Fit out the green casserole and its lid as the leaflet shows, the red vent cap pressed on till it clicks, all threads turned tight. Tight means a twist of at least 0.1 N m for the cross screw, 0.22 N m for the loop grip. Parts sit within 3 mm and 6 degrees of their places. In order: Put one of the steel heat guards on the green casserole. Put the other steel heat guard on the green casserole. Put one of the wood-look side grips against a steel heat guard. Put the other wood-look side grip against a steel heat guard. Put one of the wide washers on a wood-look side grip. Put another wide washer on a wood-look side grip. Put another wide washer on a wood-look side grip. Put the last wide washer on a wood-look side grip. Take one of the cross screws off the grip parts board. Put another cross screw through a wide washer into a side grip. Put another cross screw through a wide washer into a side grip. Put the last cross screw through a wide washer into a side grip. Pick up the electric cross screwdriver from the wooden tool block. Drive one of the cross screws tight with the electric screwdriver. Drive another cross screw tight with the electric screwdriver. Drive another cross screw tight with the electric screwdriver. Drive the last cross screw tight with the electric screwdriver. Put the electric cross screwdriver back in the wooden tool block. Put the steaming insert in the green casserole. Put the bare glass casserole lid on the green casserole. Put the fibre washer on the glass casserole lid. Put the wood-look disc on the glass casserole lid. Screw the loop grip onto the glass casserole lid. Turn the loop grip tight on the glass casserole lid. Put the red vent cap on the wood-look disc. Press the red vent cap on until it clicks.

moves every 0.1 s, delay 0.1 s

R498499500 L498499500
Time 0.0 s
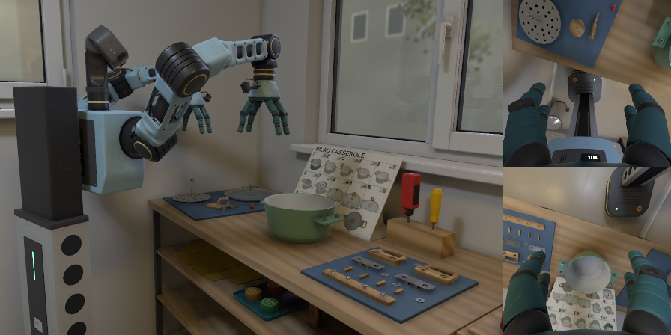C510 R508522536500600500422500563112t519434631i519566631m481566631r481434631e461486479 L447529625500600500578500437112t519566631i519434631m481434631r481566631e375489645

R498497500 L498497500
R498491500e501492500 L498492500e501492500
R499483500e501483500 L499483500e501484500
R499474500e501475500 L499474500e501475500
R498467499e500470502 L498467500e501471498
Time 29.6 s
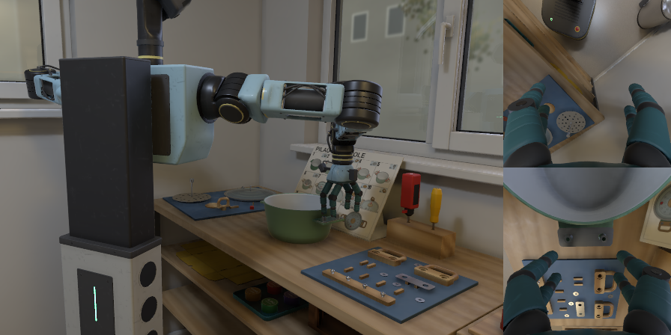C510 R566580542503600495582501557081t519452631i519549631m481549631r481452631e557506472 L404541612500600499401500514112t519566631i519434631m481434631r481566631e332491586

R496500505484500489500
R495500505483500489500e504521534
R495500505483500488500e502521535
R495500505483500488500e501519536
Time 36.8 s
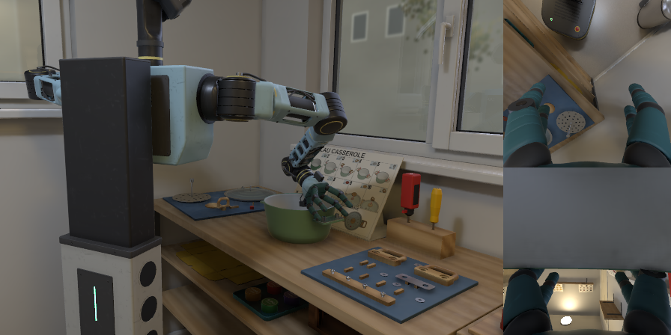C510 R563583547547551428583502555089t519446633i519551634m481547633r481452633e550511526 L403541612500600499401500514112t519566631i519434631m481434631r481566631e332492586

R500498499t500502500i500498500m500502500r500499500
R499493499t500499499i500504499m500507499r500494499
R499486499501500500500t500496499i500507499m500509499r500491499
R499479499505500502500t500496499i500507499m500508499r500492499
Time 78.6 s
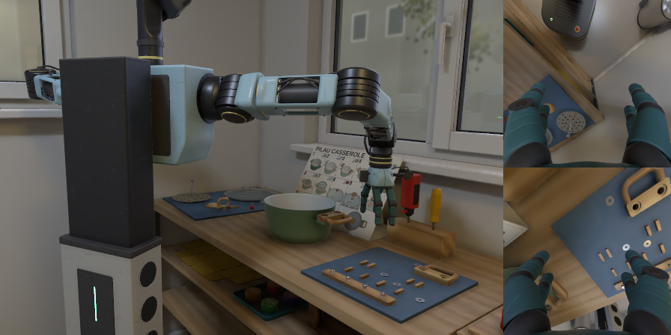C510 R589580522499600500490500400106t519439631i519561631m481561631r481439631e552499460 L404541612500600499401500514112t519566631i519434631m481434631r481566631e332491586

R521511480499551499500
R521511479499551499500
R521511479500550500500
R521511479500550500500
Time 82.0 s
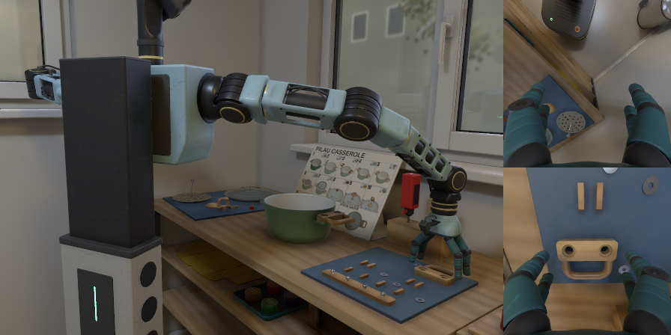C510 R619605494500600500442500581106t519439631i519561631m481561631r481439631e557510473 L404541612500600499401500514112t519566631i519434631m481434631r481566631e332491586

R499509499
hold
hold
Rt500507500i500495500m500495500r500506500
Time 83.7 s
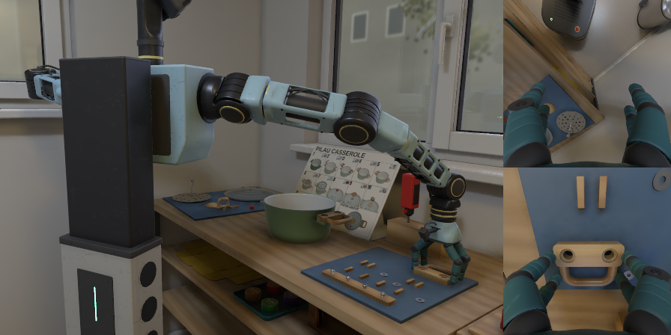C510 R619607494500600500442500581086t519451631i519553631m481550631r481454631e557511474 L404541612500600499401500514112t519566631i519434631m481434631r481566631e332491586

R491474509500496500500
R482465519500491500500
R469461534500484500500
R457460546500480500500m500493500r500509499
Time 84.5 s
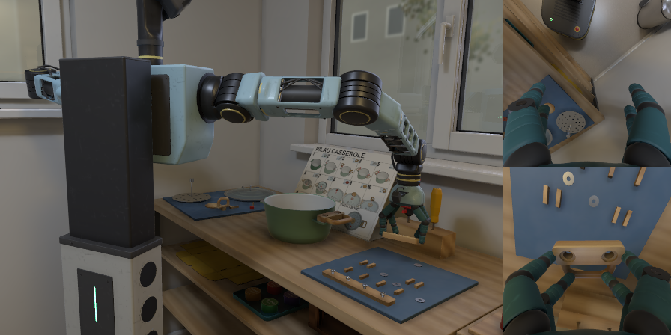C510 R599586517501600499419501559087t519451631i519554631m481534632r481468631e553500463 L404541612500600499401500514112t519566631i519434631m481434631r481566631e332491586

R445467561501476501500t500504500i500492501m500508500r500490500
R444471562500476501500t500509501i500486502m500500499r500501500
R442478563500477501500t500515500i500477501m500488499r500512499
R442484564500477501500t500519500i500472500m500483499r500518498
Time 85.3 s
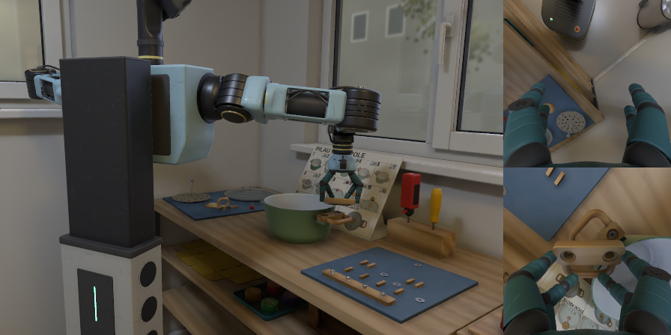C510 R564574558500600499401500511086t519452631i519554631m481523630r481480629e559509483 L404541612500600499401500514112t519566631i519434631m481434631r481566631e332491586

R440499565501477500500t500511500i500483501m500514501r500486502e498519567
R441499565501477500500t500509500i500486501m500513501r500487502e493516569
R441499564501477500500t500508500i500488501m500511500r500489501e486516572
R441498564501476500500t500507500i500489501m500508500r500492500e480513572
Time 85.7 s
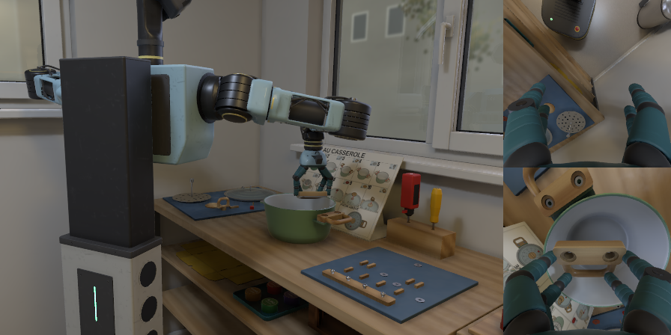C510 R545574580500600499401500485087t519452631i519555630m481537631r481466631e558514504 L404541612500600499401500514112t519566631i519434631m481434631r481566631e332491586

R441499564501477500500t500510500i500482501m500501500r500500499e473510572
R441499564501477500500t500515500i500475501m500491500r500509499
R441499564501477500500t500520499i500466499m500481498r500519497
R444500561501478500500t500521499i500466499m500482498
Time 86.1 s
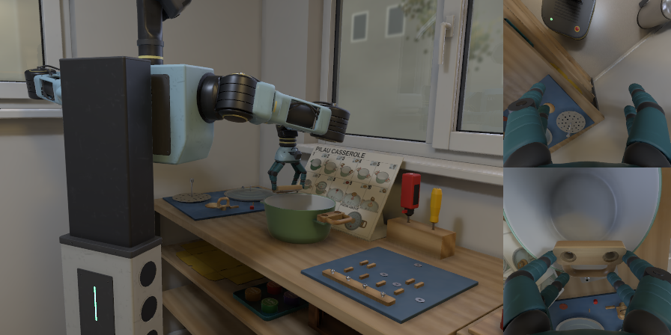C510 R527574601500600499408500460086t519452630i519554630m481533631r481470630e548517528 L403541612500600499401500514112t519566631i519434631m481434631r481566631e332491586

R455506548501481500500t500518500i500471500m500492499r500507499
R469511533501485500500t499514500i500477501m500505501r500495501
R483511517t499511500i500481501m500512501r500488502
Rt500509500i500484501m500514501r500487502
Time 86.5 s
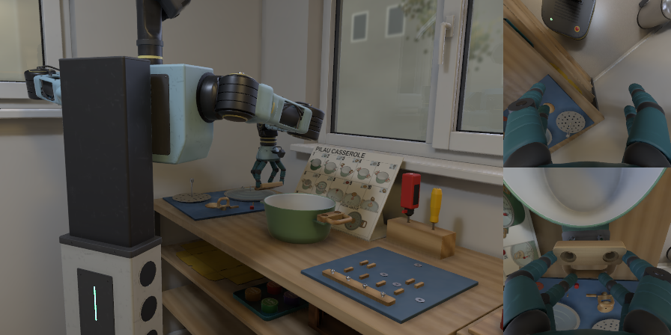C510 R515576615500600499417500444086t518452630i519554630m481529631r481474630e537518541 L403542612500600499401500514112t519566631i519434631m481434631r481566631e332491586

R499503501t500508500i500487501m500512500r500489501
Rt500507501i500488501m500509500r500491501
R501500499501500500500i500489501m500507500
Rt500510500i500482501m500499500r500501500
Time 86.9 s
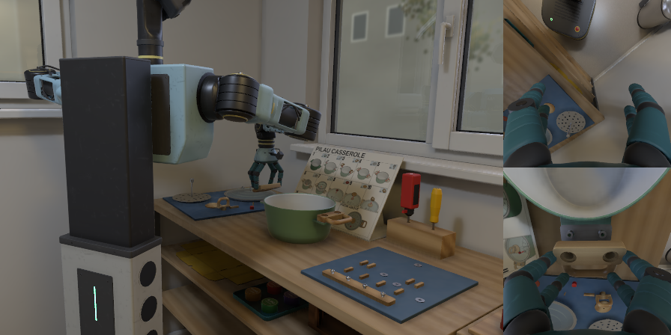C510 R514577615500600499418500443087t518451631i519555630m481541631r481462631e536518542 L403541612500600499401500514112t519566631i519434631m481434631r481566631e332491586

Rt500515500i500475501m500490500r500510499
Rt500521499i500467499m500480498r500519497
Rt500521499i500466499m500482498r500518497
Rt500517500i500472500m500493499r500507499
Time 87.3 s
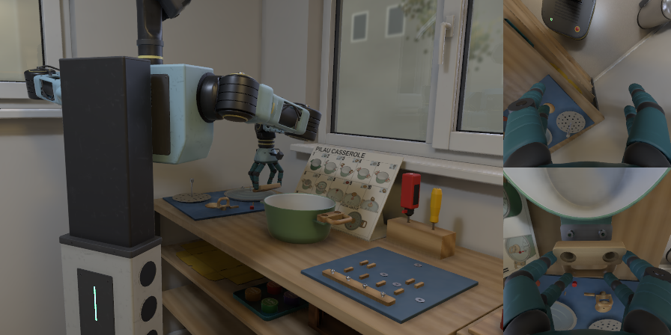C510 R514577615500600500418500443086t518452630i519554630m481527630r481476629e536518542 L403541612500600499401500514112t519566631i519434631m481434631r481566631e332491586

Rt500513500i500478501m500505501r500494501
R501499498502499502500t500511500i500482501m500512501r500488502
R502499498507499506500t500509501i500485502m500514502r500486502
R503498497512499510500t500508501i500487502m500512501r500489501
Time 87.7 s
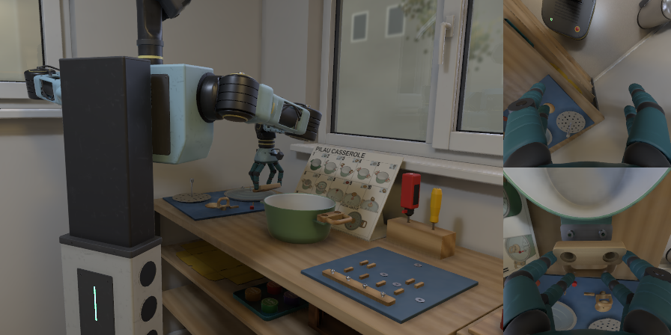C510 R514577615499600502418500442087t518452630i519555630m481533631r481469631e538519540 L403542612500600499401500514112t519566631i519434631m481434631r481566631e332491586

R504497497516500512500t500507501i500488502m500509501r500491501
R504497496518500513500i500487502m500504500r500496500
R504497497518500513500t500512500i500479501m500495499r500504499
R503497497515500512500t500518499i500471500m500485498r500515498
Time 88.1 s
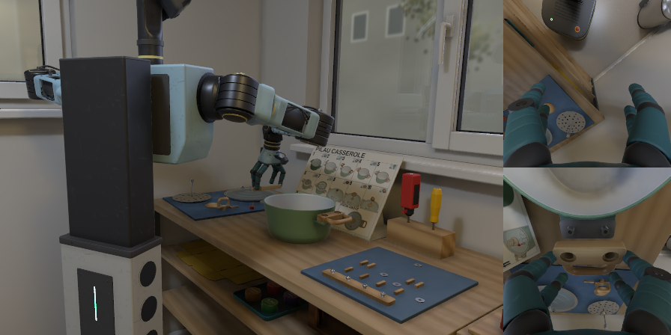C510 R515577615486597520418500442087t518451631i519555630m481540632r481463631e545522530 L403541612500600499401500514112t519566631i519434631m481434631r481566631e332491586

R502498498510500508500t500522499i500465499m500480498r500520497
Rt500520499i500467499m500485498r500515498
R501499499t500515500i500474500m500499500r500501500
Rt500512500i499479501m500509501r500491502
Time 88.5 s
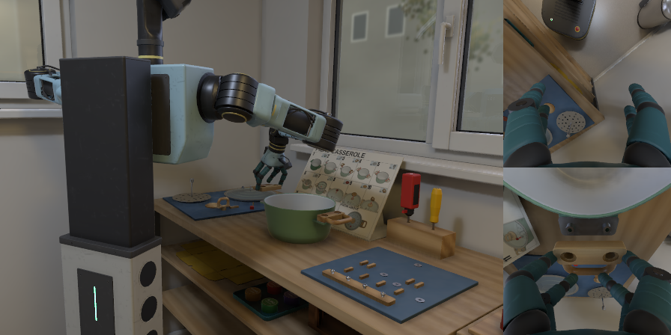C510 R516576615479594528418500442086t518452631i519554630m481523630r481479629e548523525 L403541612500600499401500514112t519566631i519434631m481434631r481566631e332491586

Rt500510500i499483501m500514501r500486502
Rt500508500i499485501m500513501r500487501
Rt500507500i499487501m500511500r500490500
R500499498i500489501m500508500r500492500
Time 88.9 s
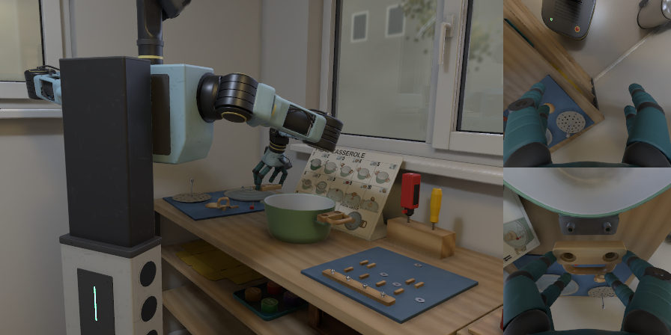C510 R516576615479594528418499442087t518451630i519554630m481537631r481465631e548523525 L403541612500600499401500514112t519566631i519434631m481434631r481566631e332491586

R501499498t500509501i499486501m500503500r500498500
Rt500513501i499479501m500494500r500506500
Rt500518500i499471500m500485499r500515498
Rt500521499i499466499m500480498r500519497
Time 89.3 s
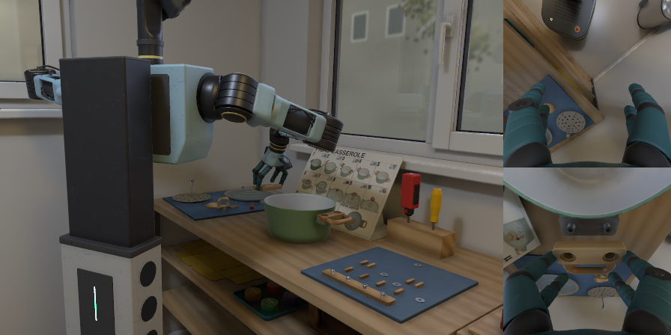C510 R516576615479594528418499442086t518452631i519554630m481536631r481467631e548523525 L403541612500600499401500514112t519566631i519434631m481434631r481566631e332491586

Rt500520499i499468499m500486498r500513498
Rt500515500i499475501m500499500r500500501
Rt500510500i499482501m500511501r500489502
Rt500509501i499484502m500515502r500485502
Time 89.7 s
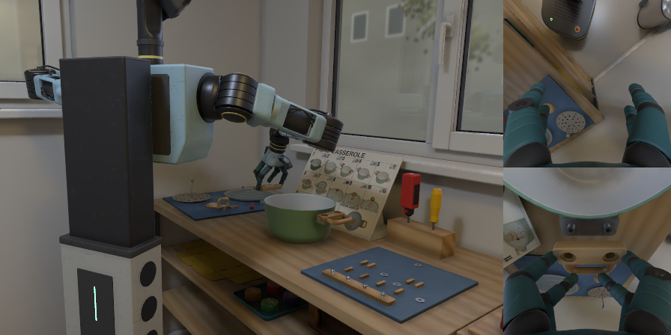C510 R516576615479594528418499442086t518452630i519554630m481527630r481475630e548523525 L403541612500600499401500514112t519566631i519434631m481434631r481566631e332491586

Rt500507500i499487501m500514501r500487501
Rt500507501i499488502m500510501r500490501
Ri499488501m500506500r500495500
R500499498t500512501i499481502m500497500r500503500
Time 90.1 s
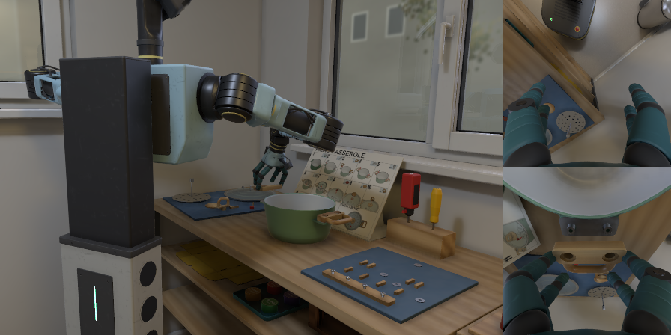C510 R516576615479594528418499442087t518451631i519555630m481540632r481462631e548523525 L403541612500600499401500514112t519566631i519434631m481434631r481566631e332491586

R502502495502500502500t500517500i499473501m500487499r500513499
R505505491505500504500t500521499i499466499m500480498r500520497
R508508488507500505500t500521499i499466499
R509508486508500506500t500518499i499471500m500494499r500505499
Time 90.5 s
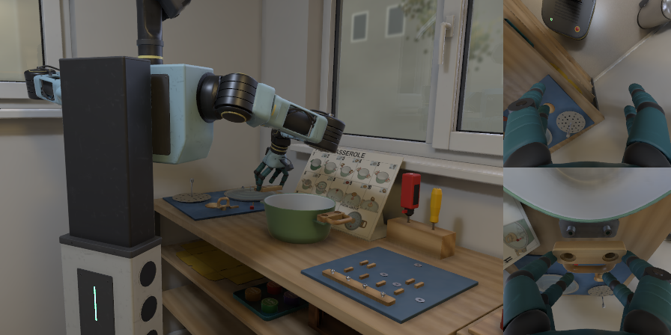C510 R517578613477592532418499442086t518452631i519554630m481525630r481478630e550524521 L403542612500600499401500514112t519566631i519434631m481434631r481566631e332491586

R508508488507500505500t500513500i499478501m500507501r500493501
R505507492506500504500t500510500i499482501m500513501r500487502
Rt500509500i499485501m500514501r500486501
Rt500508500i499487501m500512500r500488501
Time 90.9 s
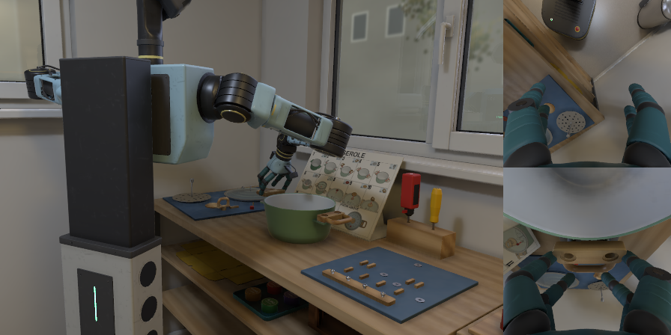C510 R519580610472588538418500442087t518451630i519554630m481533631r481470631e552526515 L403541612500600499401500514112t519566631i519434631m481434631r481566631e332491586

Rt500507500i499489501m500509500r500491500
Ri499487501m500505500r500495500
Rt500511501i499481501m500497500r500504500
Rt500517500i499473500m500487499r500513499
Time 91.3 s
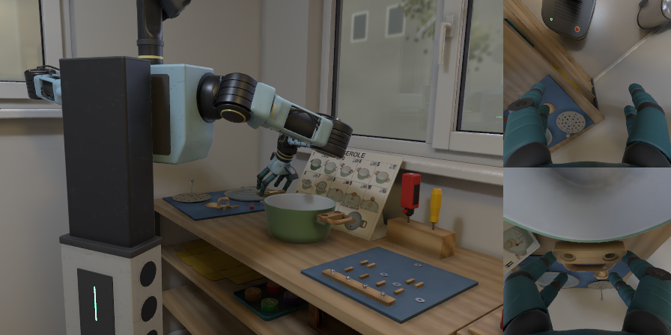C510 R519580610472588539418500442087t518451630i519554630m481541631r481462631e552526514 L403541612500600499401500514112t519566631i519434631m481434631r481566631e332491586

R500500499t500522499i499466499m500480498r500520497
R499501499t500521499i499468499m500485498r500515497
R499502499t500516500i499474501m500497500r500503500
R499503499t500512500i499480501m500508501r500491501
